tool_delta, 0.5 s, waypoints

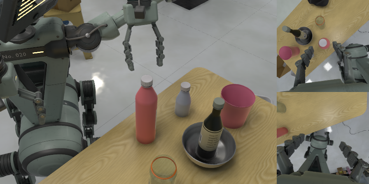R -287 520 434, 0 100 0, -97 0 -22, 116. L 18 509 656, 10 91 -40, -97 1 -23, 70. Camera 1573, 0 69 72, 100 0 0

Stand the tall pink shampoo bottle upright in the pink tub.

R500500500 L500500533499499500499
